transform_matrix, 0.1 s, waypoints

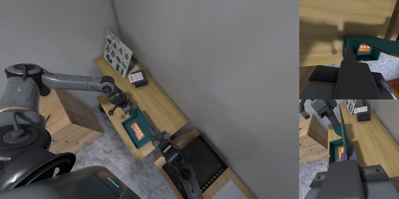R 305 84 201, 31 80 -51, 92 -40 -6, 7. L 328 268 162, 7 -25 -96, -43 -88 20, 0. Base. Head 35 68. Camera 207 33 940, 31 22 -93, 57 -82 0
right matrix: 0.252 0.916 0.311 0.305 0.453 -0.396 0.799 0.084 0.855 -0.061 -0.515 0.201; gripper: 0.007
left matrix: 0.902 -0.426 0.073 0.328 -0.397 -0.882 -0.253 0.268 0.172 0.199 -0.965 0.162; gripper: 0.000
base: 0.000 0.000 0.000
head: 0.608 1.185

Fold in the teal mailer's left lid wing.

right matrix: 0.257 0.910 0.325 0.306 0.450 -0.410 0.793 0.083 0.855 -0.058 -0.515 0.201; gripper: 0.000
left matrix: 0.875 -0.451 0.175 0.329 -0.389 -0.871 -0.300 0.219 0.288 0.194 -0.938 0.160
head: 0.606 1.185
